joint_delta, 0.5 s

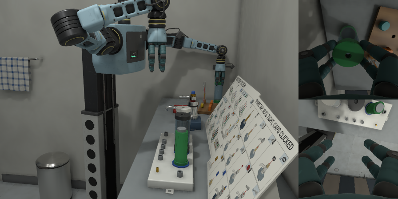R joints 131 79 -106 125 111 -106 111, 352 -301 351, -1 0 -100, 45 -89 0, 56, tips 19 -36 131, 19 36 131, -19 36 131, -19 -36 131. L joints 85 77 -98 58 -84 78 -95, 428 629 141, 0 0 -100, 26 -97 0, 39, tips 19 27 130, 19 -28 131, -19 -29 131, -19 29 131. Torso joints 786. Base. Camera 712 -1164 464, -40 88 -24, 91 41 0

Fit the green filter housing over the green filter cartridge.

R500500500500500500500501t500500500i500501500m500500500r500499500 L580541549645442615761484t500471487i500544477m500544477r500457478 B500500500
